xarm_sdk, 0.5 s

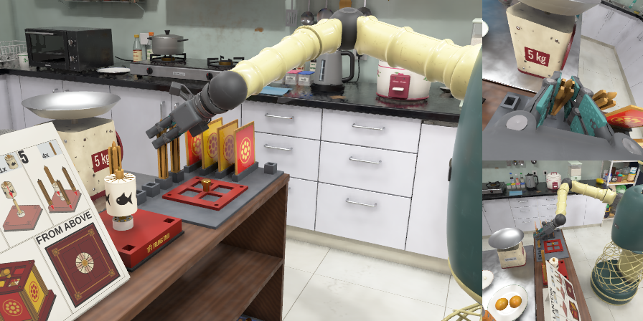R 867 -38 143, 82 -3 -57, -3 -100 0, 17. Base. Camera 209 947 468, 38 -87 -31, -91 -41 1
arm.set_servo_cartesian([866.5, -38.2, 143.2, 179.9, -55.6, -1.8])
arm.set_gripper_position(129)
base.move(0.0, 0.0, 0.0)

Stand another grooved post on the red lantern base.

arm.set_servo_cartesian([847.0, -7.6, 199.9, 179.9, -55.6, 6.6])
arm.set_gripper_position(1)
